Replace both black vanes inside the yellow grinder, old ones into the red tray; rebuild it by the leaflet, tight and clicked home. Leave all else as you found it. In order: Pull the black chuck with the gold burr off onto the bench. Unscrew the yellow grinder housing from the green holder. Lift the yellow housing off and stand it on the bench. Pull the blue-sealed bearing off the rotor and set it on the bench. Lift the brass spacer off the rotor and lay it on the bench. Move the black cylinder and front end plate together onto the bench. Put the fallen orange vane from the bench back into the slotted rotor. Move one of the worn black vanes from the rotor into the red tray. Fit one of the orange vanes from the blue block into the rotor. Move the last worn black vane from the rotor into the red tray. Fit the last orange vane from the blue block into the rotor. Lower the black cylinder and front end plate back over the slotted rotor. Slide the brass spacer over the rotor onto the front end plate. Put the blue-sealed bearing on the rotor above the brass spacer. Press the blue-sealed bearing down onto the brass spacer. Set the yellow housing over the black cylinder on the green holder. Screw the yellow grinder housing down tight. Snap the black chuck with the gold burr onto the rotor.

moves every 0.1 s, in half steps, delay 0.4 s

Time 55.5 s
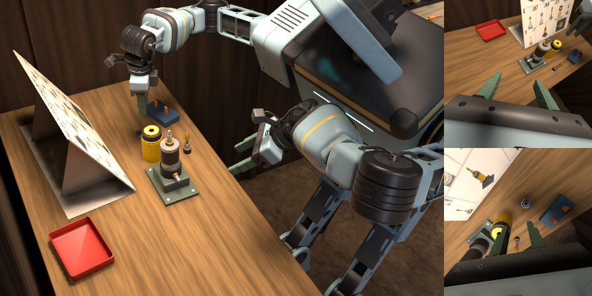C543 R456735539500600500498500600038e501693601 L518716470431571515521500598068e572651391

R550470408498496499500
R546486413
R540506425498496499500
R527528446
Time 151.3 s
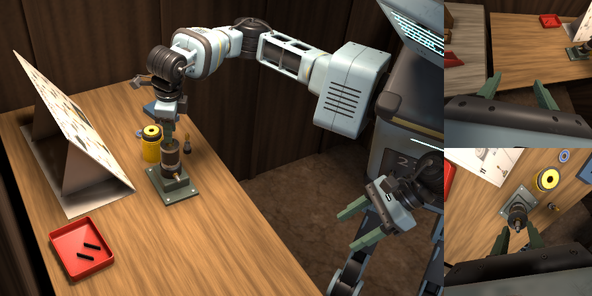C543 R477725500500600500510500599043e528686557 L574716419430571489484500599068e654651365

R452528586500536500500
R450542592500536500500
R450554592500536500500e511496511
R451562588500534500500e507496505
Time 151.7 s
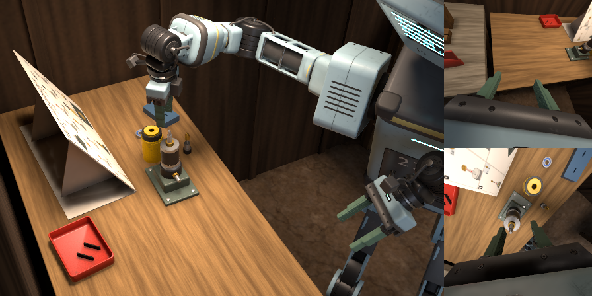C543 R472718509500600500526500596052e528686557 L574716419430571489484500599068e654651365

R456570582500532500500e497508497
R459578572502530501500e494508493
R464584561502528501500e487508489
R470586551501524503500
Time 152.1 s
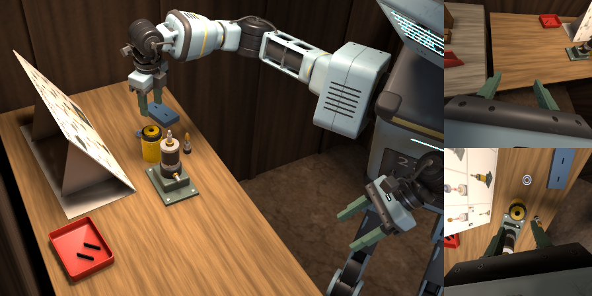C543 R461727528500600500551500586052e531687559 L574716419430571489484500599068e654651365

R477586536499520502500
R485586522500516500500
R491576512502510501500
R494556504501506503500
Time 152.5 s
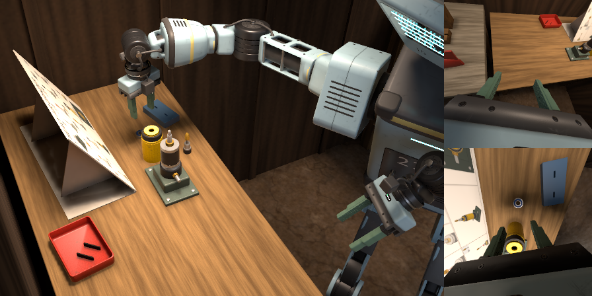C543 R453744543501600500569499572052e529688558 L574716419430571489484500599068e654651365

R499534502
R500514500
hold
hold
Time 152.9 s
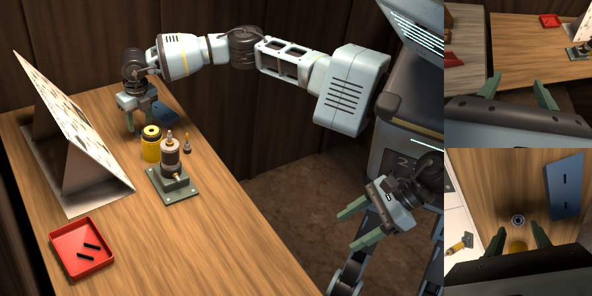C543 R450761548501600500576499565052e526692554 L574716419430571489484500599068e654651365

R500516500
R501530503
R499526502
R500514500500500500460
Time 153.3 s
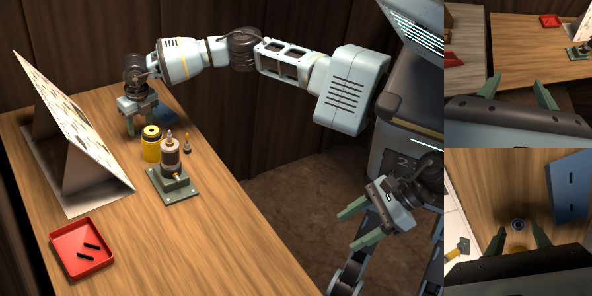C543 R450764548500600500577500564052e525693554 L574716419430571489484500599068e654651365

R500506500500500500460
R500500500500500500460
R500500500500500500466
R500496500
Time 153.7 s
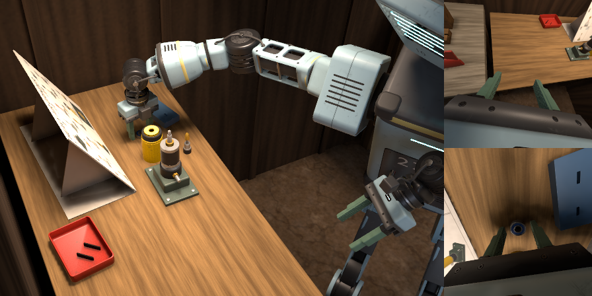C543 R450769549500600500577500564052e525694553 L574716419430571489484500599068e654651365

R500478500500498500500
R503456497500496500500
R505432491500494500500
R510412485500490500500
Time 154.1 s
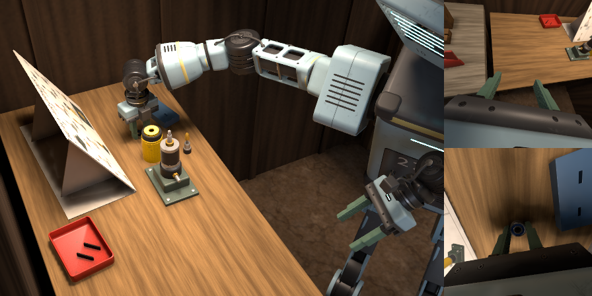C543 R450769549500600500577500564031e525694552 L574716419430571489484500599068e654651365

R516406474500484500500
R521408461500482500500
R528408449501480498500
R535410438501476498500
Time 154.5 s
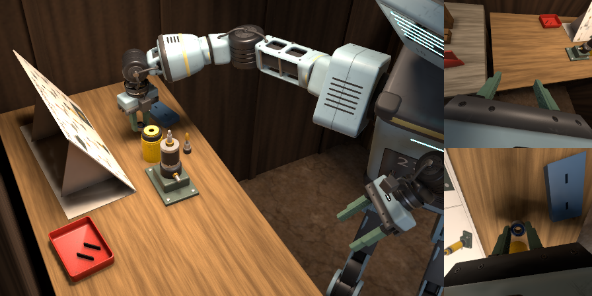C543 R451758547500600500574500567030e527692555 L574716419430571489484500599068e654651365

R540418430501474498500
R543424422498472499500
R545432417498470499500
R547440411498470499500
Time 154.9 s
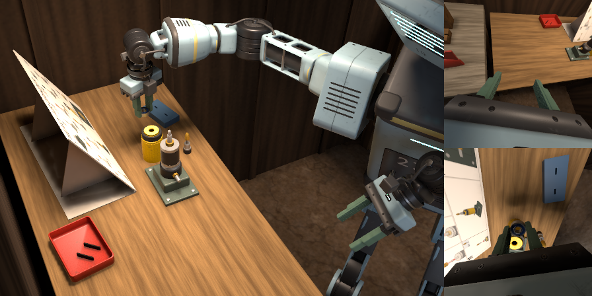C543 R456738538499600500564500577030e530688559 L574716419430571489484500599068e654651365

R549452407501468498500
R550464408501468498500
R541484421498470499500
R532502439498472499500
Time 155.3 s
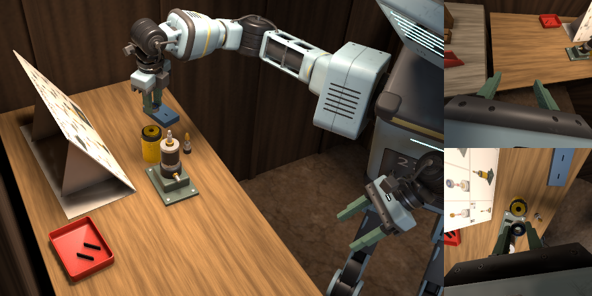C543 R466722521499600500546500589030e531686559 L574716419430571489484500599068e654651365

R519522462499480497500
R509536482501490498500
R502536494500496500500
R500528500
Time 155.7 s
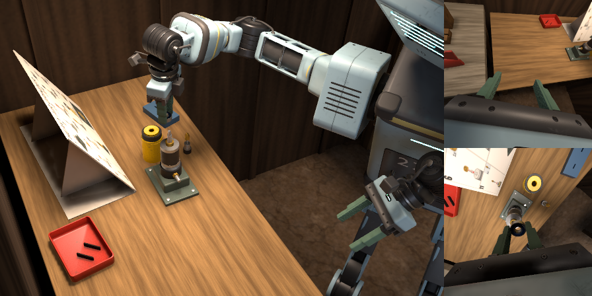C543 R475716503499600500525500597030e527686556 L574716419430571489484500599068e654651365

R499516502
R500506500
hold
hold
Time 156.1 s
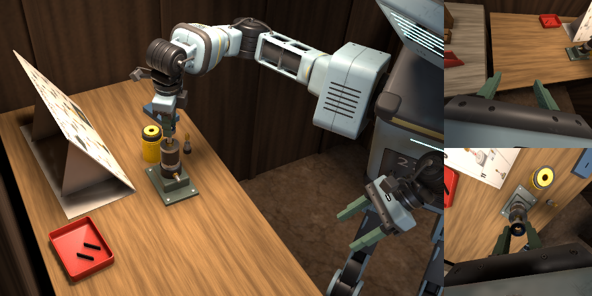C543 R477722500500600500518500598030e527686556 L574716419430571489484500599068e654651365

R500504500
R499508502
R499512502
R500512500500500500510
R500508500500500500508
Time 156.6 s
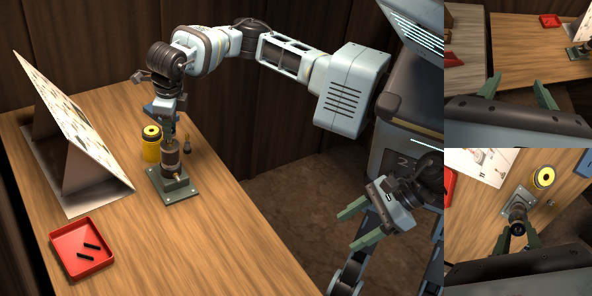C543 R477724500500600500518500598030e527686556 L574716419430571489484500599068e654651365

hold
hold
R500498500
R500484500
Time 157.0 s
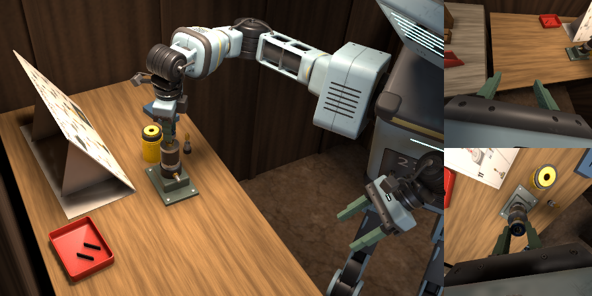C543 R477726500500600500518500598034e527687557 L574716419430571489484500599068e654651365

R500472500
R501478498
hold
hold
